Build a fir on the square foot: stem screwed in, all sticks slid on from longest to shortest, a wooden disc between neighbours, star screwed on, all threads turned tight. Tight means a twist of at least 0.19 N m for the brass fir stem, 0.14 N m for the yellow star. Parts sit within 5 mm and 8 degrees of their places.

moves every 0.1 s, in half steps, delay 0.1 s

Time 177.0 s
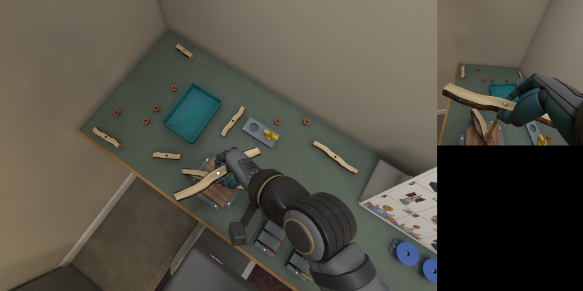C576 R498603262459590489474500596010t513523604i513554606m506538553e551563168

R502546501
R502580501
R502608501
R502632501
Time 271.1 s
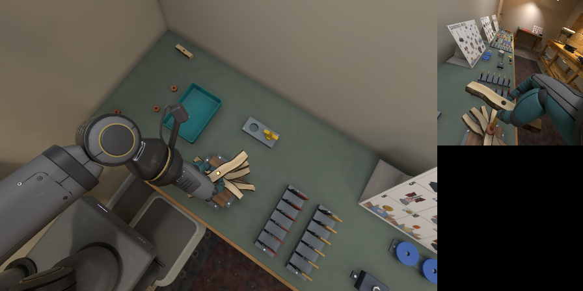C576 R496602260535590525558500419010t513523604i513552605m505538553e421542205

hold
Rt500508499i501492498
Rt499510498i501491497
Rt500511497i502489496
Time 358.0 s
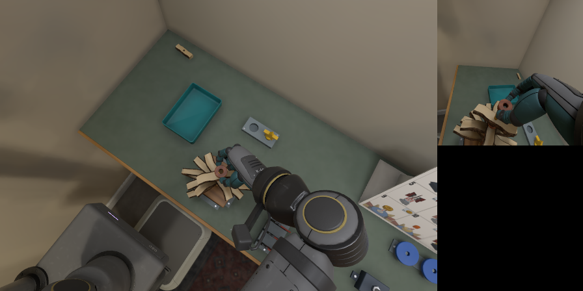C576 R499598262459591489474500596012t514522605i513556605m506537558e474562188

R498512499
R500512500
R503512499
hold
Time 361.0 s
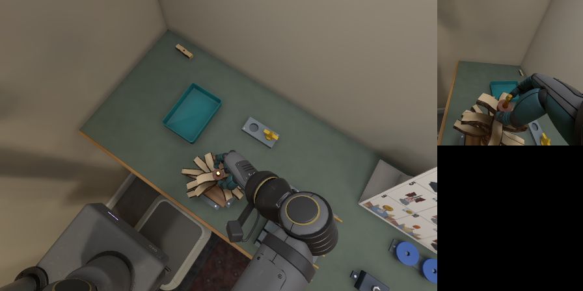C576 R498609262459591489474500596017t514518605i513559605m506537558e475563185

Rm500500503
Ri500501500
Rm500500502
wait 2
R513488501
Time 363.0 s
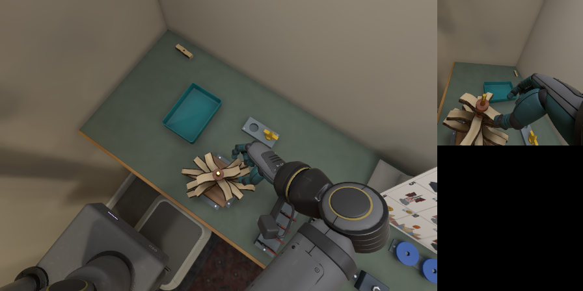C576 R508601265459591489474500596024t513514605i513564605m506537562e480568194

B532530500
B540536499
B543539499
B543539499
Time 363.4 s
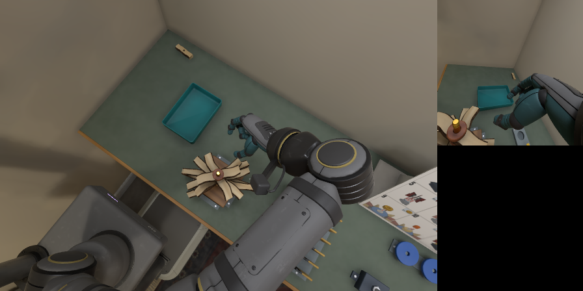C576 R505601281459591489474500596024t513514605i513564605m506537562e478568210

B538535500
B530527500
B520517500
hold
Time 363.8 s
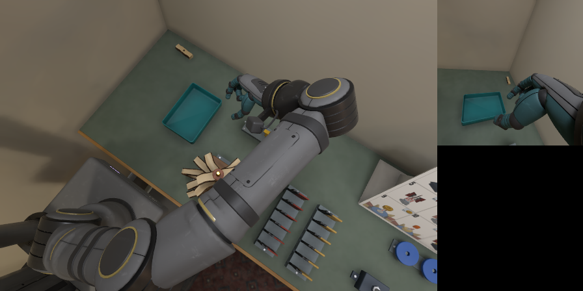C576 R505601301458590489474499597024t513514605i513564605m506537562e474568231

hold
hold
hold
hold
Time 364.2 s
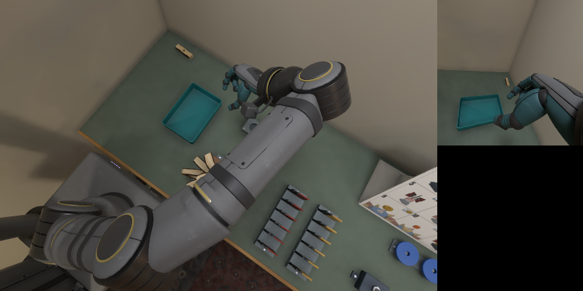C576 R503601305459591489474500596024t513514605i513564605m506537562e473567235

hold
hold
R493512515500506500500
R484526535500512500500
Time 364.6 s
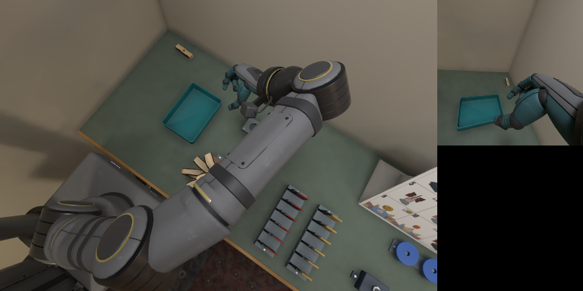C576 R503601305459591489474500596024t513514605i513564605m506537562e473567234

R474546562500520500500
R465562584500526500500
R457574601500532500500
R451584609501536498500
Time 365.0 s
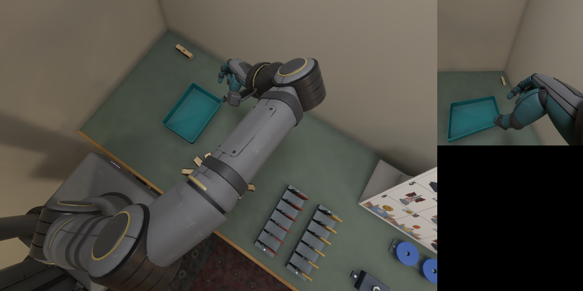C576 R499608315458590493484500599024t513514605i513564605m506537562e473566235

R451588613501538498500
R450588615501540498500
R449588617501540498500
R449588617501540498500
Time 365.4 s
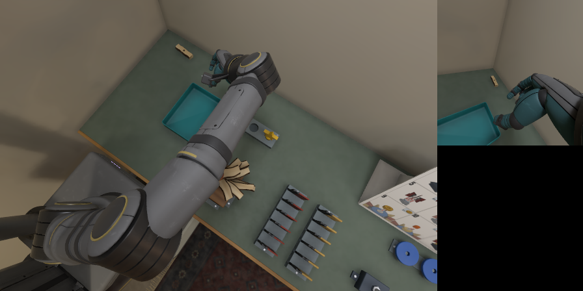C576 R492621332457590501503500600024t513514605i513564605m506537562e472566240

R449590617501540498500
R449590617501540498500
R448590618501540498500
R448590618501540498500
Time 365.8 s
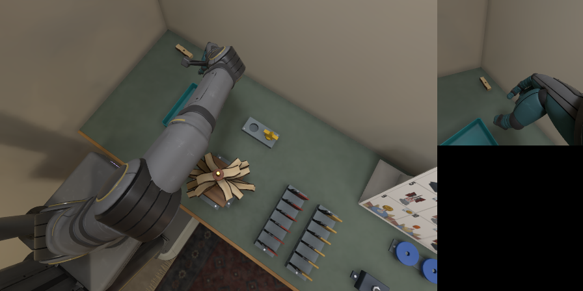C576 R484635350459591509524501597024t513514605i513564605m506537562e471567250

R448588618501540498500
R448588618502540497500
R448588618502540497500
R447588616502540497500
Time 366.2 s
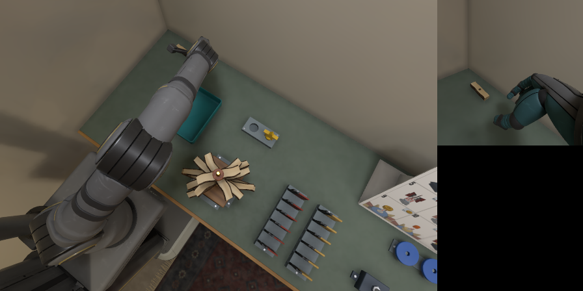C576 R476649369461591517543501590024t513514605i513564605m506537562e466572266

R451582609501536498500
R456572598501532498500
R465554577501526498500
R471538555502518497500
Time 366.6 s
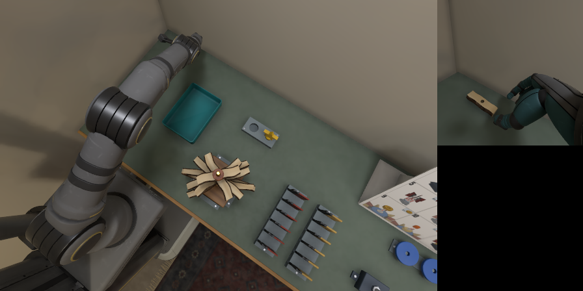C576 R469662385465591524559501581024t513514605i513564605m506537562e455581284

R483520534502512497500
hold
hold
hold
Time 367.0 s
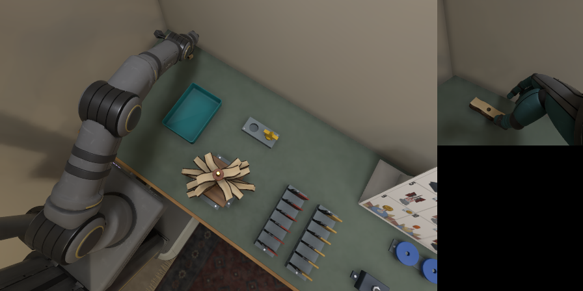C576 R467665391468591527564500576024t513514605i513564605m506537562e447586290

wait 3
R501498498
R499496497
hold
hold
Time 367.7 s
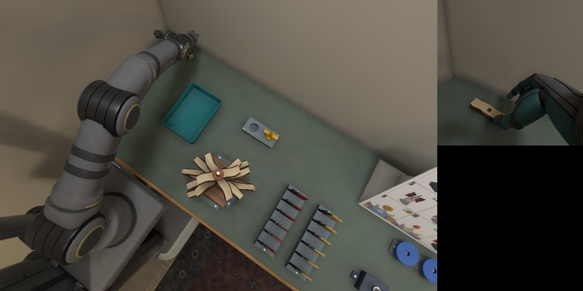C576 R466665391469591527565500576024t513514605i513564605m506537562e446586291

hold
hold
R494518506500502500500
R485536512500504500500
R480552516500506500500
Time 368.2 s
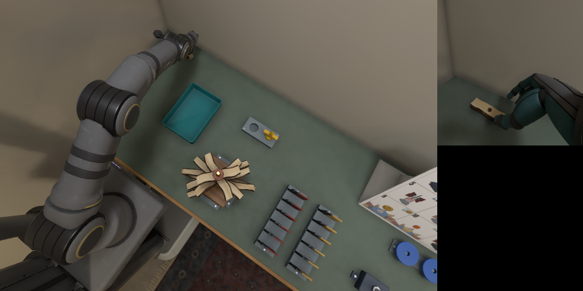C576 R466666391469591527565500576024t513514605i513564605m506537562e446586291

R479558518500506500500
R484552514502506501500
R490544508
R495528504
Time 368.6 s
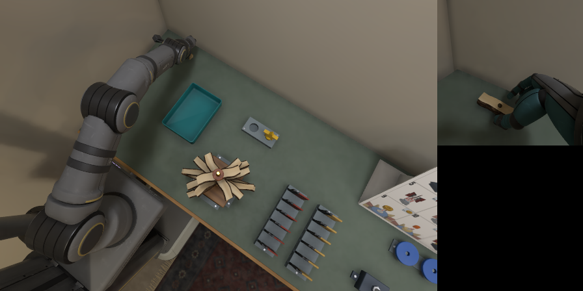C576 R463675394469591528567500574024t513514605i513564605m506537562e443593294

hold
R500506500500500500500
Rt500504500i500498500
Rt500506500i500495500
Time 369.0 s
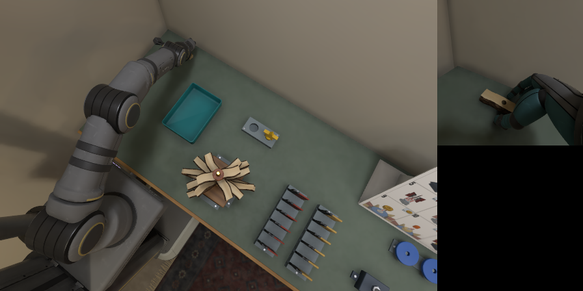C576 R463677394469591528568500574024t513514605i513564605m506537562e442596295

hold
Rt500506499i500496500
Rt499505499i500496500
Rt499505500i500496500
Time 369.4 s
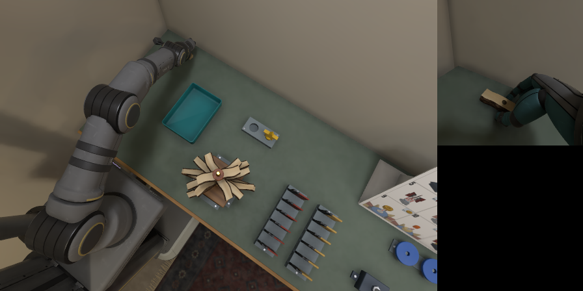C576 R463678394469591528568500574016t514520605i513559605m506537562e442596295

Ri500496500
Rt500503500i500495500
Rt500505500
Rt500506500i500499500
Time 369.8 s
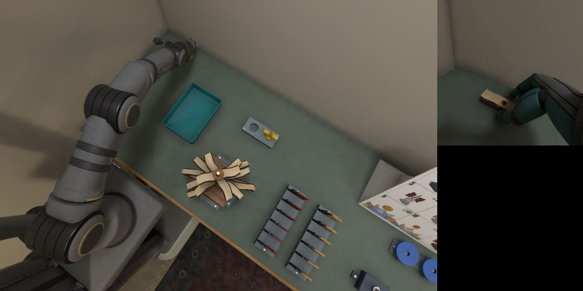C576 R463677394469591528568500574011t513523605i513555605m506537562e442596295

Rt500506498i501495498m500500499
Rt500512496i501489496m500500497
Rt501516494i503483494
Rt500513496i502487496m500500497
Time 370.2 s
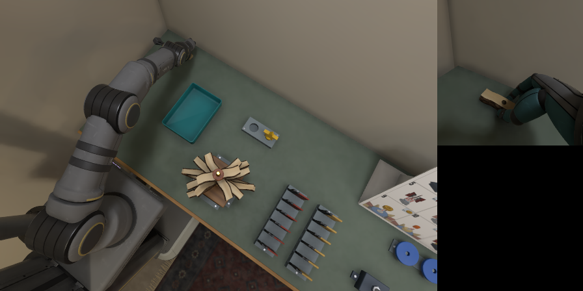C576 R463678394469591528568500574008t513525604i513554605m506537561e442596295

Rt500507498i501492498m500500497
Rt500505499i500493499
Rm500500497
R501498498i501493498
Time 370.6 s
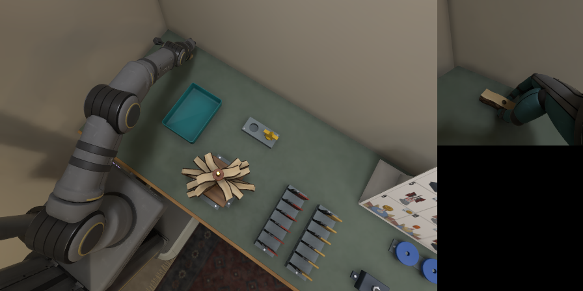C576 R463678394469591528568500574008t513525604i513554605m506537558e442597295

Rm500500497
R501496498
R501480498
R502460501
R500432500
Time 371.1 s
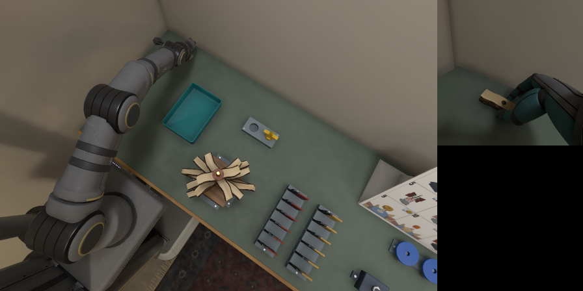C576 R463677394469591528568500574009t513524605i513554605m506537554e442596295

R501408498
R504386493
R509374487500498500500
R518370476500496500500
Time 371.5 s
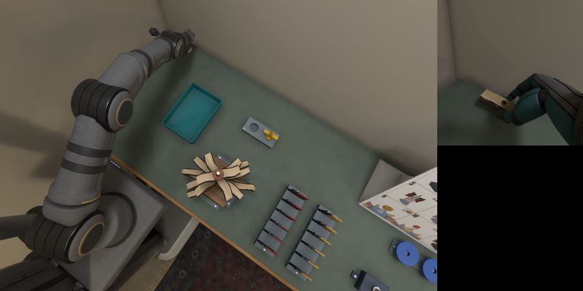C576 R463665394469591529568500574009t513524605i513554605m506537554e441588293

R527372462499492502500t500508498m500501499
R540382445499490502500t500510497i501492498
R549394434499486502500t501512497i502490497
R552412431498486499500t501513496i502488496
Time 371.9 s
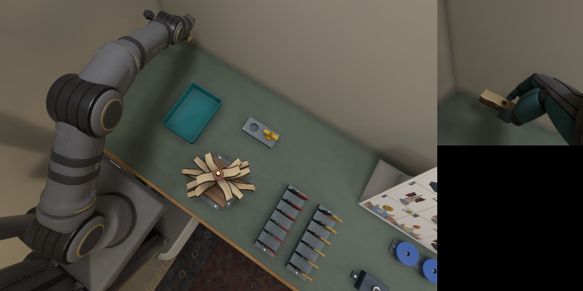C576 R466646390468591528566500575009t513524604i513554605m506538554e444574286

R549430434500486500500t501514496i502486496m500500499
R539452447500488500500t502515495i502485495
R528468461
R517482478t501510497i501490497
